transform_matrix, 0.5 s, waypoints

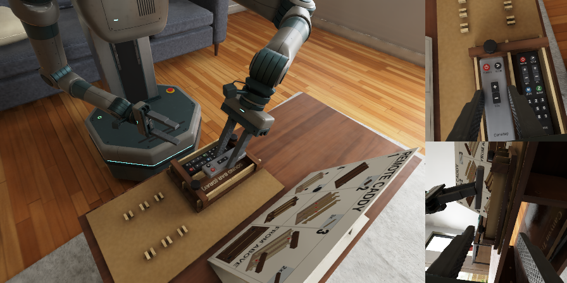R 407 -49 451, 93 37 0, 0 -1 -100, 69. L 637 -24 530, 1 -41 -91, -100 0 0, 40. Camera 915 -307 1014, -52 44 -73, 62 79 3
right matrix: 0.371 -0.002 0.928 0.407 -0.928 -0.008 0.371 -0.049 0.007 -1.000 -0.005 0.451; gripper: 0.069
left matrix: 0.002 -1.000 0.005 0.637 -0.913 -0.004 -0.408 -0.024 0.408 -0.004 -0.913 0.530; gripper: 0.040

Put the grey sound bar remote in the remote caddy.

right matrix: 0.372 -0.002 0.928 0.407 -0.928 -0.009 0.371 -0.049 0.007 -1.000 -0.005 0.451
left matrix: 0.000 -1.000 0.003 0.637 -0.917 -0.001 -0.399 -0.021 0.399 -0.003 -0.917 0.513; gripper: 0.030
